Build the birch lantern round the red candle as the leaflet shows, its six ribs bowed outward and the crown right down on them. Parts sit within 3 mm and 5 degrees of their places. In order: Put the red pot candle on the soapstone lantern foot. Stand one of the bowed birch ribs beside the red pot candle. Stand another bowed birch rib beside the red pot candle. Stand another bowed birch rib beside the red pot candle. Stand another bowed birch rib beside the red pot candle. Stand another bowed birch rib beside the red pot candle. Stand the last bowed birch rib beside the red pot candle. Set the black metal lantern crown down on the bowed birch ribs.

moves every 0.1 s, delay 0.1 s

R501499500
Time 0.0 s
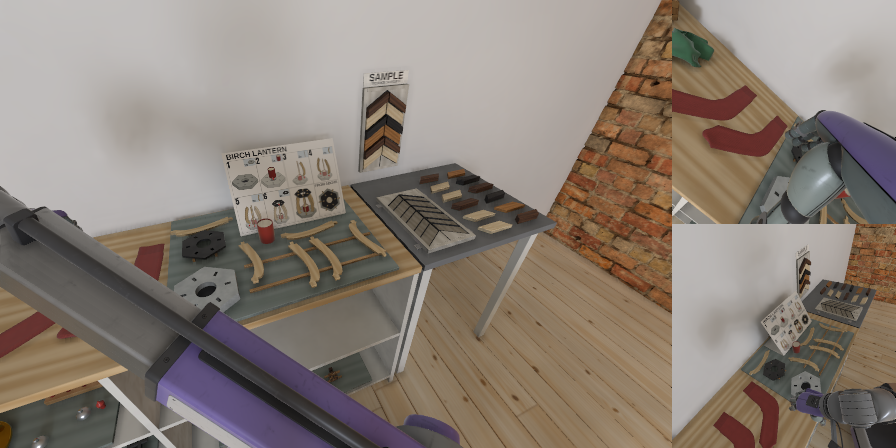C536 R369592347500600500454500589093t515490622i521603619m504605623r487605619l472601598e406554316 E473537

R501497500
R501493500e499494499
R502487500e500488500
R502481500e500482500
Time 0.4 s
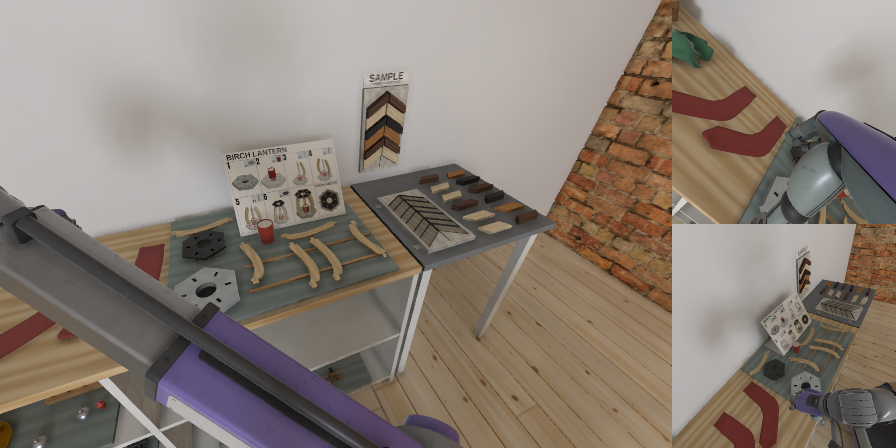C536 R369590347500600500454500589093t515490622i521603619m504605623r487605619l472601598e406551316 E473537

R501476500e499477499
R501472500e499474500
R501473500e499475500
R502478500e500479500
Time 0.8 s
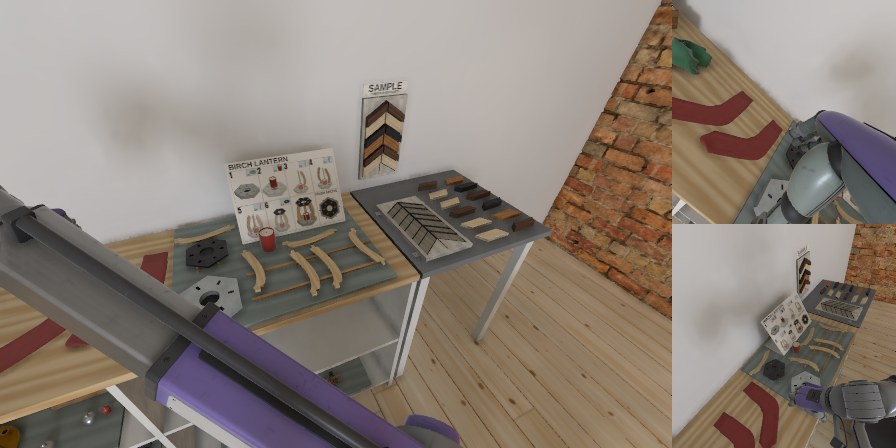C537 R371589345500600500454500589093t515490622i521603619m504605623r487605619l472601598e408551315 E473537

R502479500e500480500
R501477500e499478499
R501478500e499479500
R501479500e499480500
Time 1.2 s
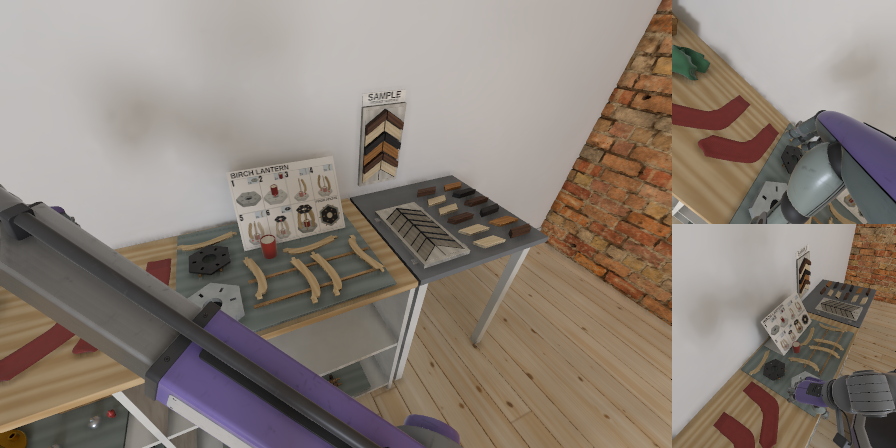C537 R370591348500600500455500589093t515490622i521603619m504605623r487605619l472601598e407552317 E473537

R502479500e500480500
R502478500e499480499
R502479500e500480500
R501477500e499478499
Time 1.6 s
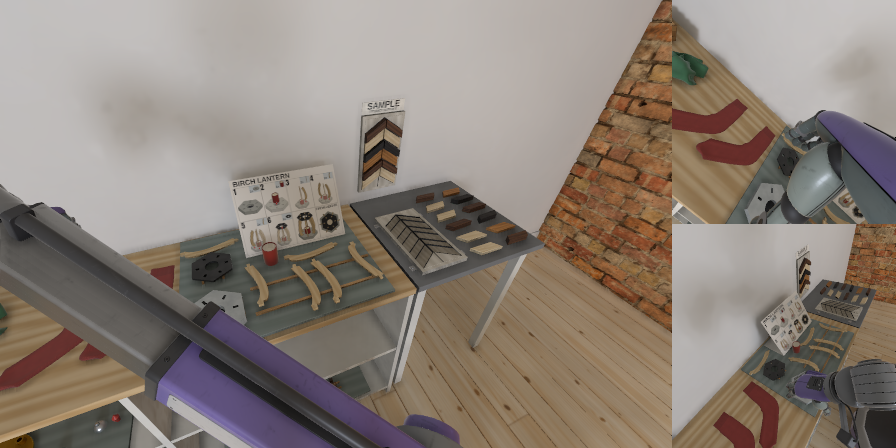C537 R372595348500600500455500589093t515490622i521603619m504605623r487605619l472601598e409557317 E473537

R501478500e499479500
R501478500e499479499
R502479500e500480500
R502482500e499482499
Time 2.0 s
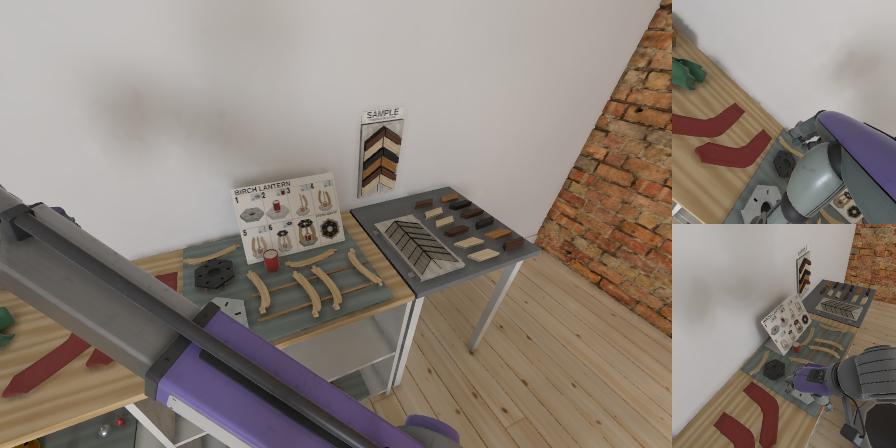C536 R377588347500600500454500589093t515490622i521603619m504605623r487605619l472601598e414549316 E473537

R501487500e499488500
R501493500
hold
hold
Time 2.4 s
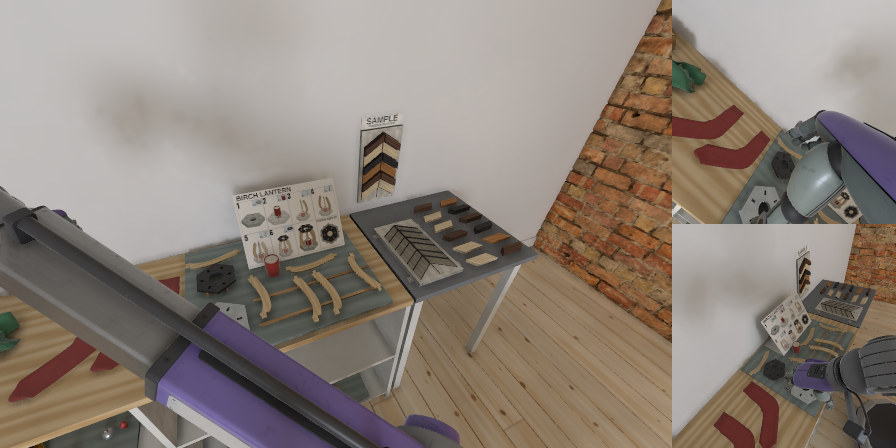C537 R371593347500600500454500589093t515490622i521603619m504605623r487605619l472601598e408555316 E473537

hold
hold
R505503505500502500500
R509509512500504500500r500499500l500499500
R515518523500507500500t500505501i500498501m500498500
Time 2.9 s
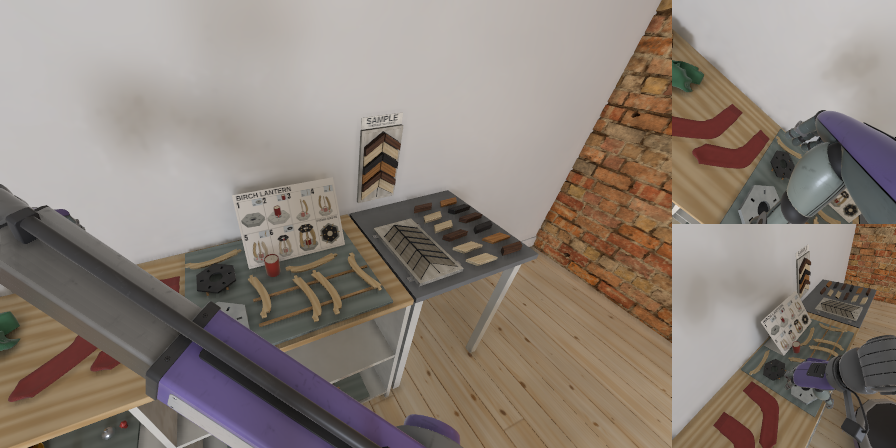C537 R372595349500600500456500590093t515490622i521603619m504605623r487605619l472601599e409556318 E473537

R520525532500510500500t500501500i500499500m500499500
R524531538500512500500t500504501i500498501m500499500r500499500l500500501
R527534541500513500500t500510501i500495501m500497500r500498500l500499501
R527534541500513500500t500499500i500499500m500499500
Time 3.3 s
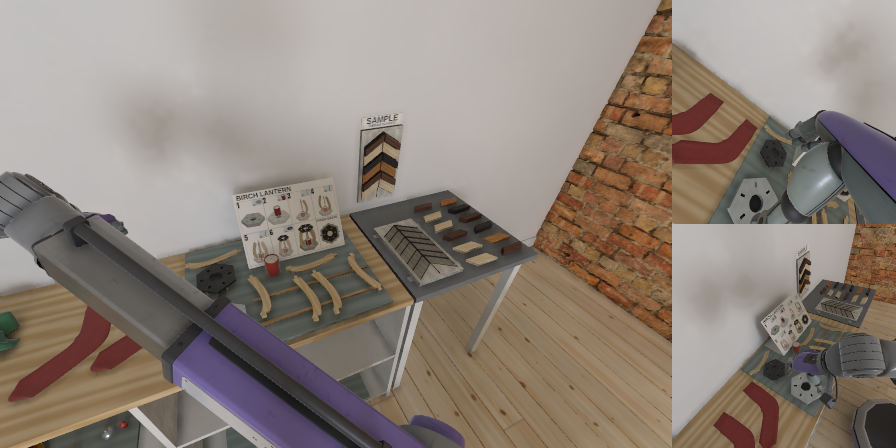C537 R382608365500600499472501596092t515495623i521600620m504603623r488603620l472600599e414568329 E473537

R526534541501513500500t500505501i500497501m500498501r500498500
R526534541501513500500t500496499i500504499m500499500r500499500l500501500
R527534542501513500500t500499499i500500501m500498500r500499500l500499501
R527534542501513500500t500505500i500499500m500498500r500499500
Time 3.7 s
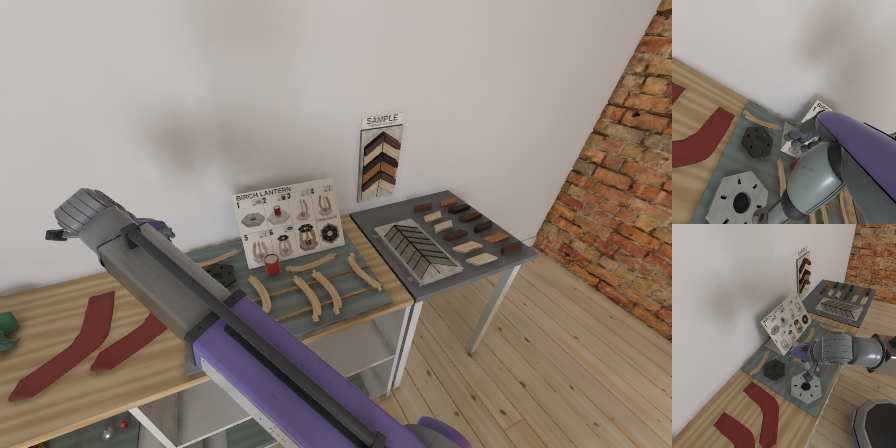C537 R392624383500600499491500600090t515496623i521601620m504601623r488601620l472600599e419581343 E473537

R527534542501513500500t500498499i500499500m500500499l500501500
R527534541500513500500t500499500m500500499r500499500l500499501
R527535542500513500500t500507500i500496501m500498500r500498500l500498501
R527535542501513500500t500500499i500503499r500499500l500499500
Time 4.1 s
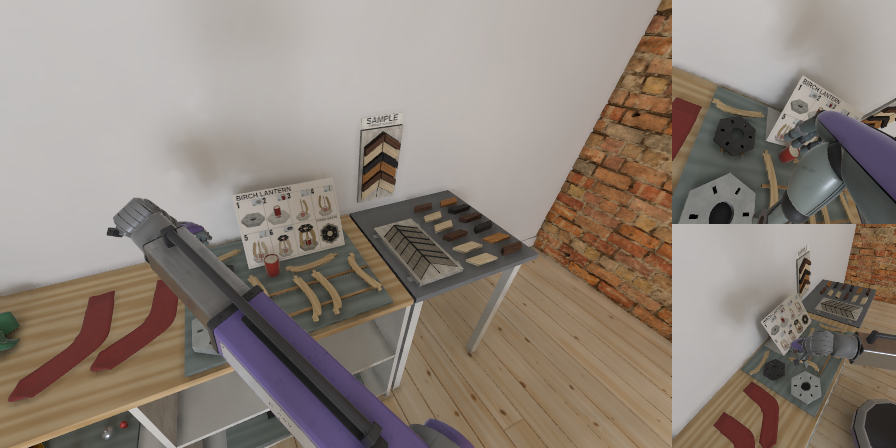C537 R403639401500600499511501599087t515497623i521599620m504600622r488600620l472598600e424594358 E473537

R526534541501513500500t500501499i500501500m500497500r500498500l500498501
R526534541501514500500t500498500i500498501m500499500
R527534542501514500500t500503500i500502499l500503499
R527534542500513499500t501515501i500496501m500496501r500499500l500501499
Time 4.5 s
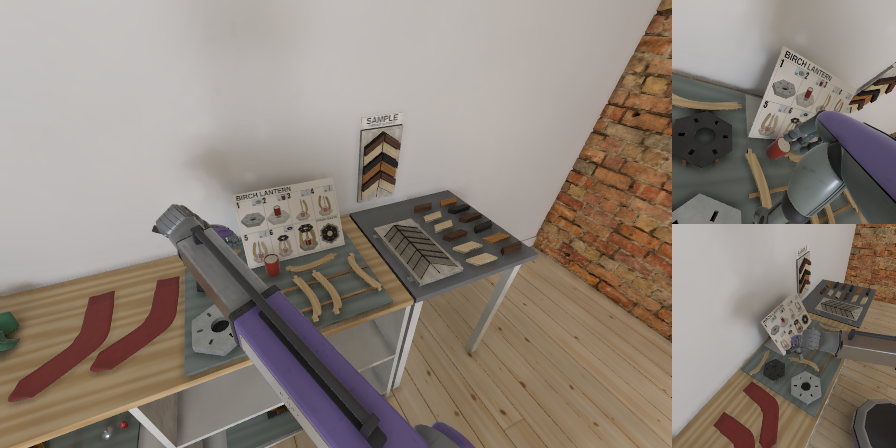C537 R414655419499600500530500595084t515499622i521598621m504598623r488598620l471597601e427607374 E473537

R527535542500513499500t500501500i500499500m500498500r500498500l501500500
R527535542501513500500i500496501m500498500
R527534542501513500500t500494499i500499500r500498500l500499501
R527534542501513500500m500499500l500498501
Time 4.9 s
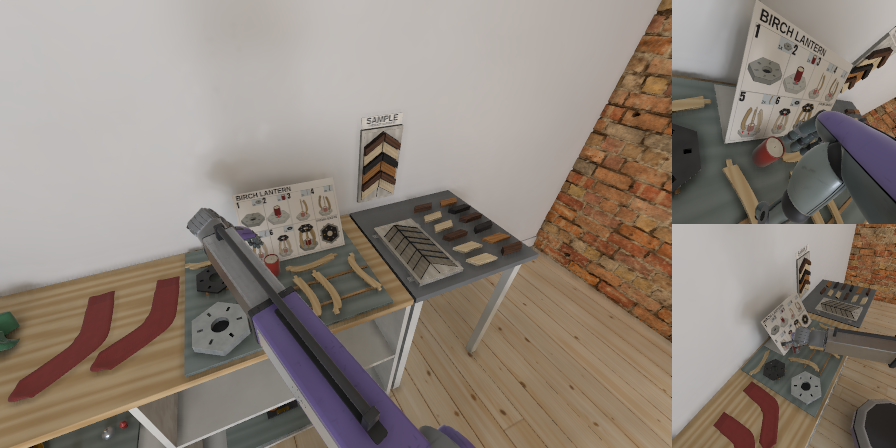C537 R424671434500600499549501587080t515501622i521596621m504595623r488596620l472597601e429621388 E473537

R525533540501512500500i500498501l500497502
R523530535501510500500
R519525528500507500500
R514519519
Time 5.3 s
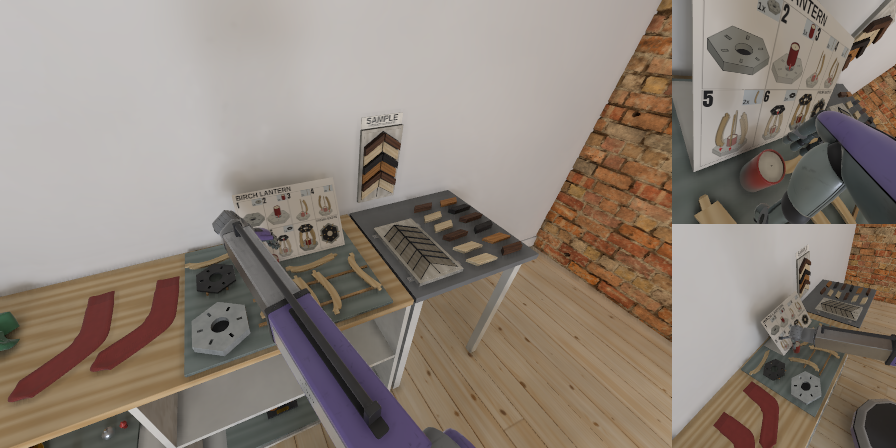C537 R433685449500600499562501579079t515501622i521594622m504595623r488595620l472594602e433633404 E473537

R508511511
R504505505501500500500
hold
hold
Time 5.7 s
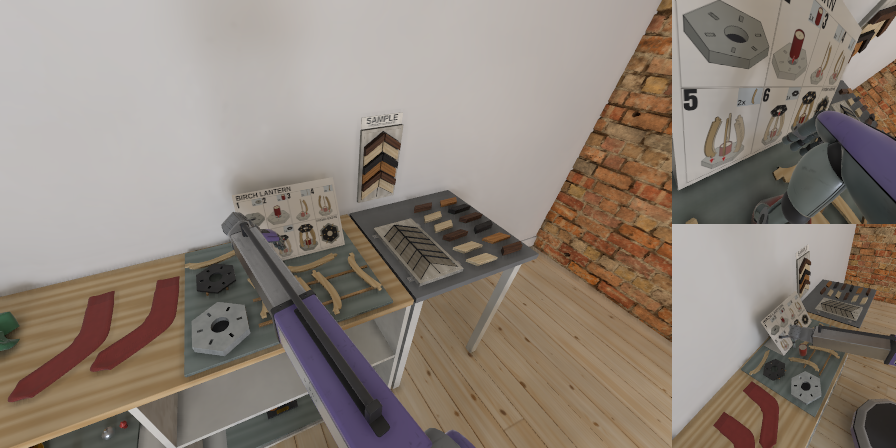C537 R435688452500600500562500578079t515501622i521594622m504595623r488595620l472594602e435636407 E473537

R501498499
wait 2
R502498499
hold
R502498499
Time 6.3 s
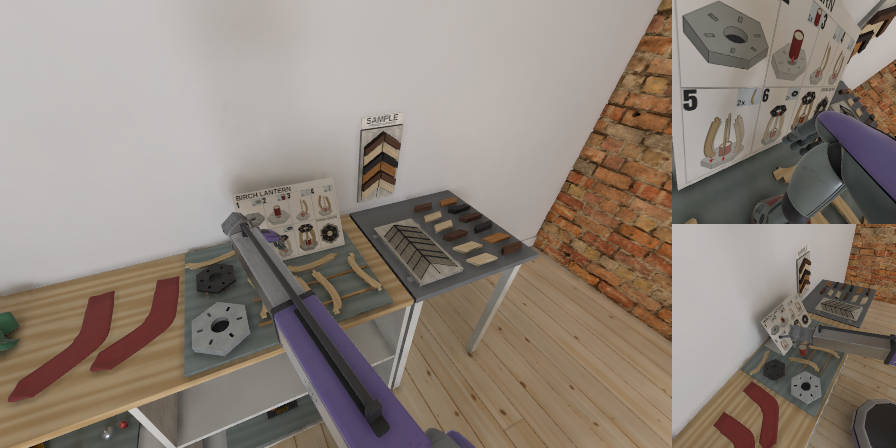C537 R435688452500600500562500578079t515501622i521594622m504595623r488595620l472594602e435636407 E473537

hold
hold
R504499494
R507499486
R511499477
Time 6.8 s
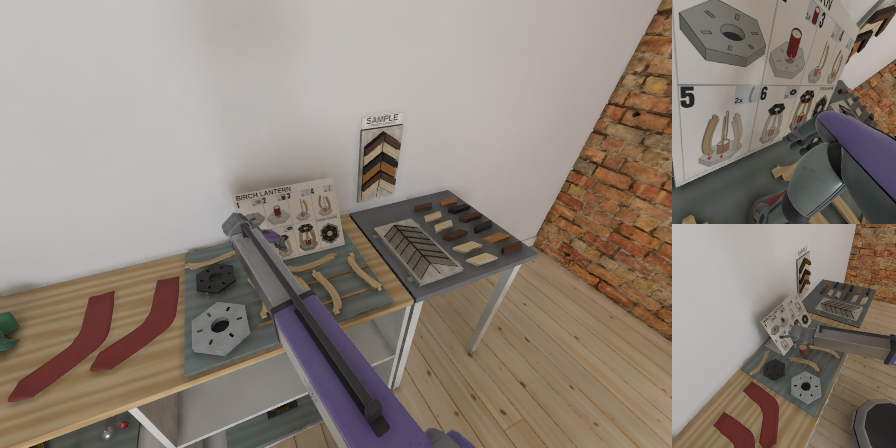C537 R437688449500600500562500578079t515501622i521594622m504595623r488595620l472594602e436636404 E473537

R513499473
R512499477
R508499485
R504499492
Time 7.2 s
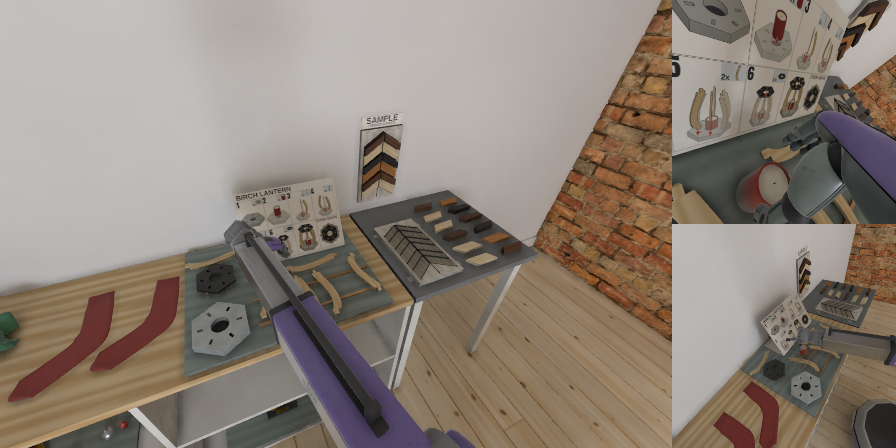C537 R442687444500600500561500579079t515501622i521594622m504595623r488595620l472594602e443635399 E473537

R502499497
hold
hold
R502506499t500501500i500498500m500499500l500499501
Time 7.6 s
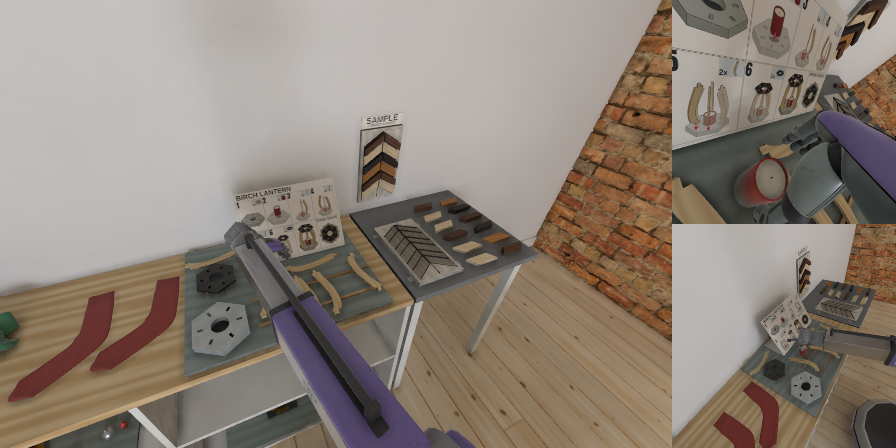C537 R441688440500600500562500578079t515501622i521594622m504595623r488595620l472594602e441636395 E473537

R502514499500500499500t500503501r500496500l500497501
R502519500t500509501i500496501m500498500
R501521500t500502500m500497500r500499500
R501518499t500499500i500496501m499500500r500497500
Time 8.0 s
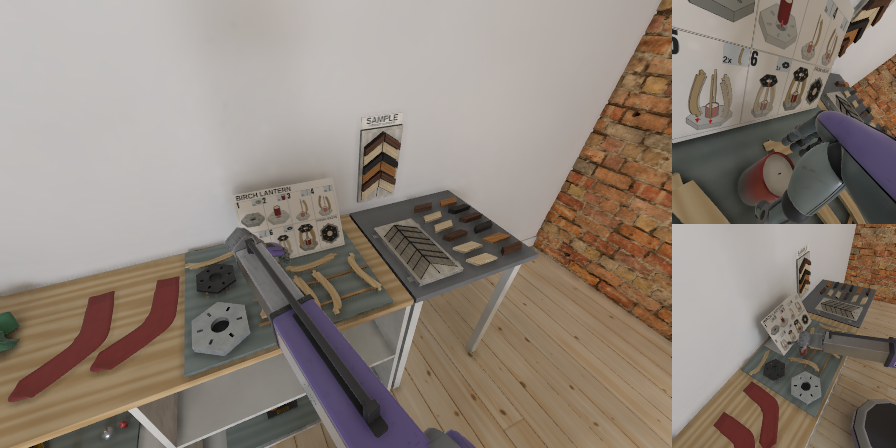C537 R441696440501600500562500578070t515507623i521591622m504593623r488592620l472591603e440642395 E473537

R501514499t500502500i500495501m500499500l500499501
Rt500499500i500499500m500499500r499500500l500504499
R501501500t500500499m500499500r500499500l500501500
Rt500506500i500497501m500498500r500495500l500498501
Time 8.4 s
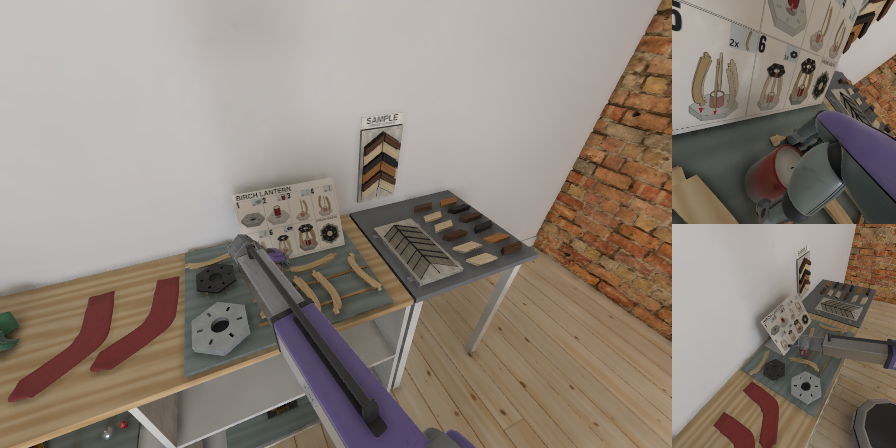C537 R441700440501600500562500578069t515505622i521588623m504592623r487591620l472593603e440646395 E473537

Rt499500500i500499500m500499500r500500499l500499500
Rt500503500i500497500m500496500r500498500l500497501
Rt500502500m500495500r500496500l500496501
Ri500498500m500495500l500497501
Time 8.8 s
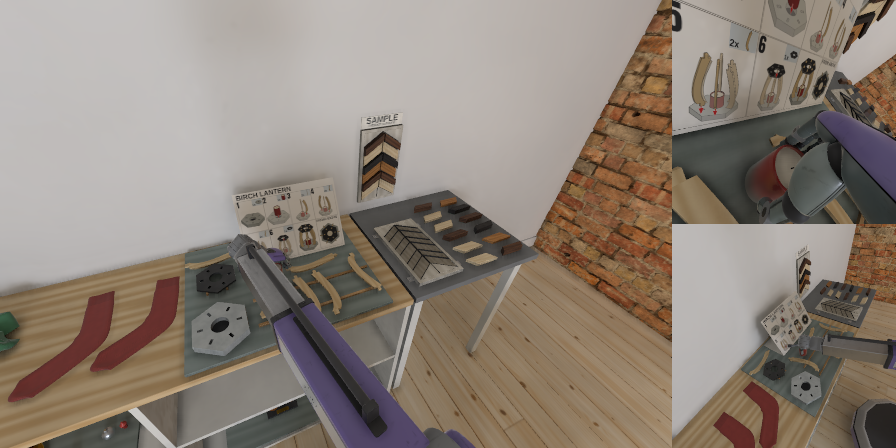C537 R441700440501600500562500578063t515509622i521585623m504588623r488587620l472589604e440646395 E473537

Rt500502500i500497500m500495500r500495500
Rt500502500i500496500m500495500r500495500l500501500
Rt500502500m500495500r500495500l501500500
Rt500503500i500497500m500495500r500495500l500498501
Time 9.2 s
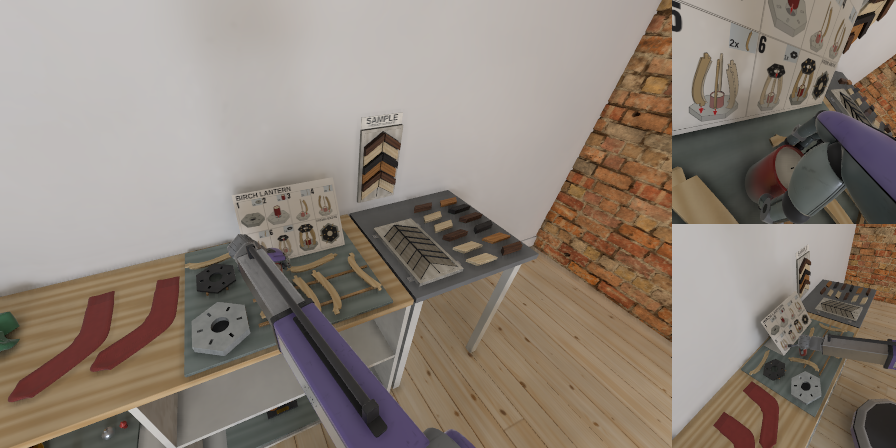C537 R441700440501600500562500578055t515512622i521581623m504582623r488580620l472589604e440646395 E473537

Rt500503500i500497500m500495500r500495500l500497501
Rt500503500i500497500m500499500r500495500l500497501
R501499499t500499500i500497500r500495500l500496501
Rt500502499i500499500m500498499r500499500l500495501
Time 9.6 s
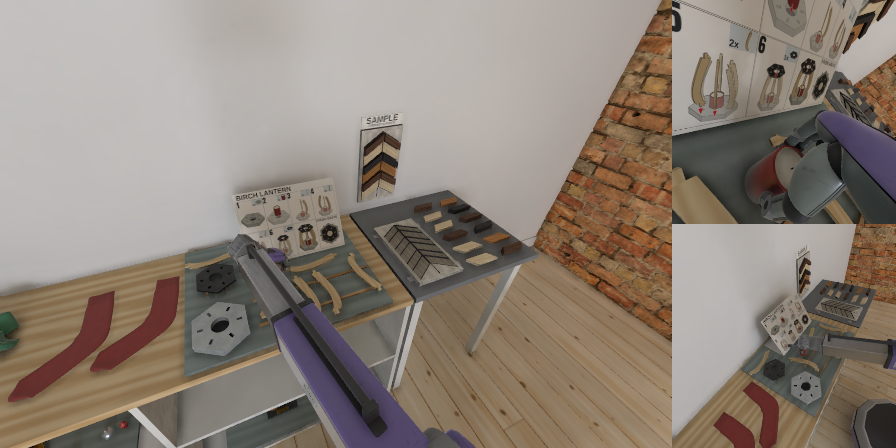C537 R441700440501600500562500578052t516513622i521579623m504581623r488574620l472585606e440646395 E473537

Rt500509498i500496500m500495499l500492502
Rt501517497i500493499m500494499r500501500
Rt501518497i500491499m500493499
Rt501519497i500490499m500492499r500499500l500497500
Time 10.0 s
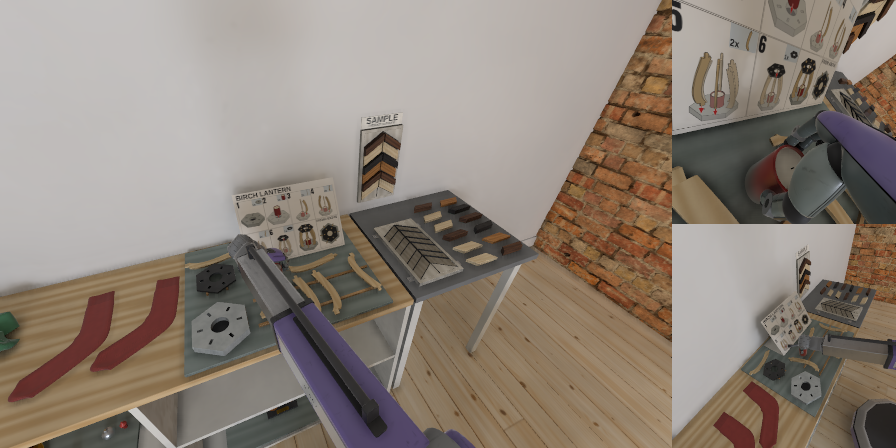C537 R441700440501600500562500578049t516515622i521578623m504580623r488575620l472577607e440646395 E473537

Rm501491498r500498500l500497500
hold
Ri499490499m501491499
hold
R501497499
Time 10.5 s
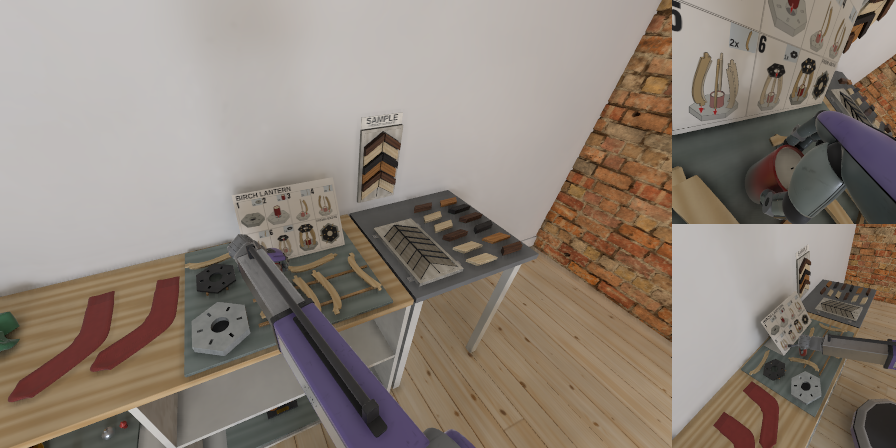C537 R441700440501600500562500578049t516515622i521577623m504580623r488574620l472574607e440646395 E473537

R501490499
R501481499
R497472493
R492467485
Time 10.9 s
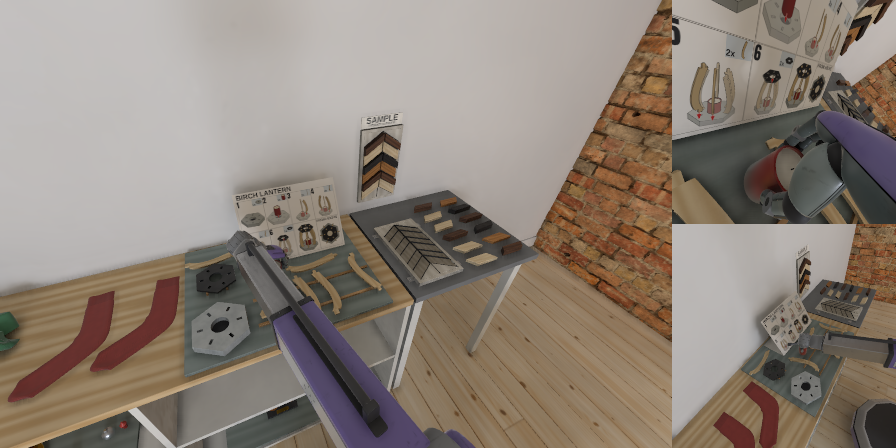C537 R441693439501600500562500578049t516515622i521577623m504580623r488573620l472574607e440640393 E473537

R482474473
R474486462
R469494455
R468497453
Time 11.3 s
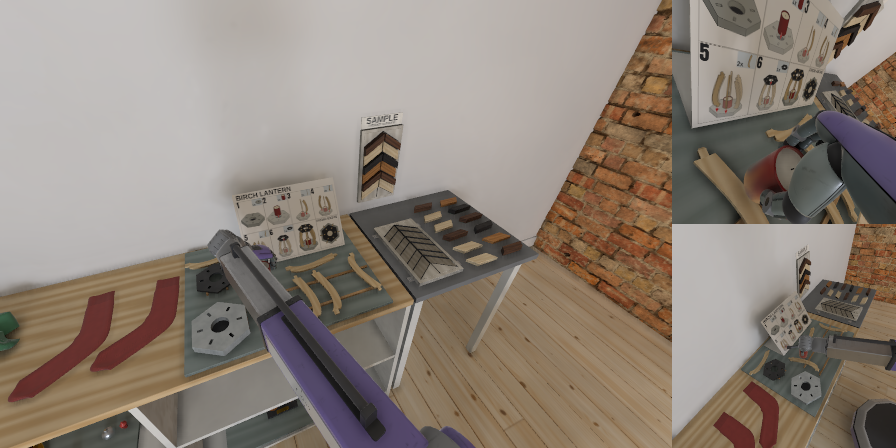C537 R430686424501600500562499578049t516515622i521577623m504580623r488573620l472574607e431634380 E473537

R467498451499500501500
R467499451
R466499451
R467499452
